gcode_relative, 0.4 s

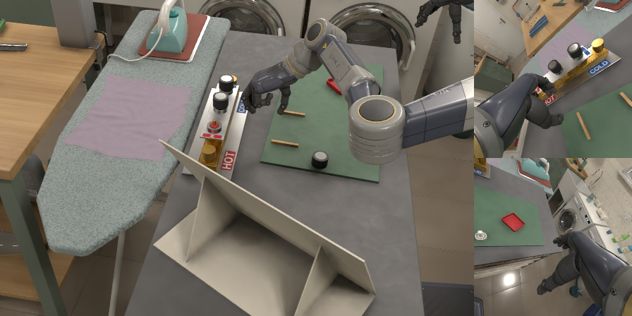R 467 -159 200, 0 0 -100, 100 0 0, 96, tips 15 -12 123, 21 106 124, 4 106 125, -13 107 122, -28 104 102. L 583 362 124, -1 0 -100, -78 -62 1, 49, tips 15 -14 124, 24 -78 125, 6 -79 125, -10 -41 65, -21 -39 59. Base. Camera -121 1122 893, 54 -51 -67, -67 -74 3

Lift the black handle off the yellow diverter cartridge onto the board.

T2 G91 G1 X88.6 Y35.2 Z28.8 A0.0 B0.0 C0.0 S49.7
T2 M100 (little) 0.4 0.1 1.5
